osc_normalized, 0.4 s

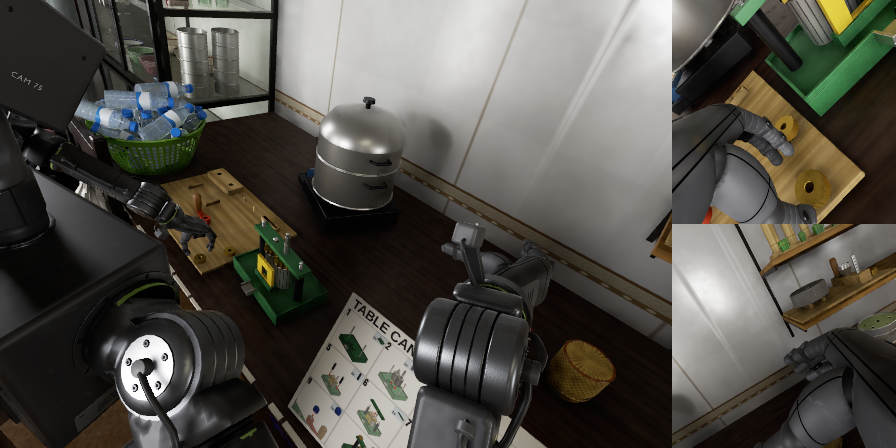R 340 -441 496, 81 48 -33, 53 -84 10, 81, tips 13 -10 103, 18 89 104, 3 90 105, -11 90 102, -24 88 86. L 453 209 59, 0 0 -100, -89 46 0, 43, tips 13 -11 104, 20 -67 105, 6 -67 105, -9 -33 55, -18 -33 50. Base. Camera -58 -408 752, 74 32 -59, 49 -86 14

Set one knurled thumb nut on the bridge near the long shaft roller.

[0.000, 0.000, 0.000, 0.000, 0.000, 0.000, -1.00, 0.000, 0.000, 0.000, 0.000, 0.000, 0.000, 0.000, 0.000, 0.000, 0.000, 0.000, 0.000, 0.000, 0.000, 0.000, 0.002, -0.002, -0.148, 0.007, 0.003, -0.007, -0.08, 0.000, 0.000, 0.000, 0.000, 0.000, 0.000, 0.000, 0.000, 0.000, 0.000, 0.000, 0.000, 0.000, 0.000, 0.000, 0.000, 0.000, 0.000]
